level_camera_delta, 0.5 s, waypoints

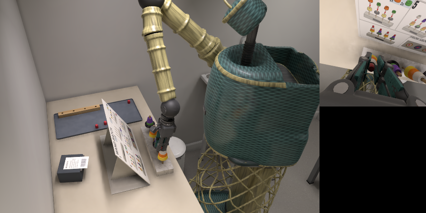R 17 1012 989, -17 98 -5, -28 0 96, 18. Base. Camera 2058, 1 61 79, 100 -1 0

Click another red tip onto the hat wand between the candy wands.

R499501500501500500516 B500500500
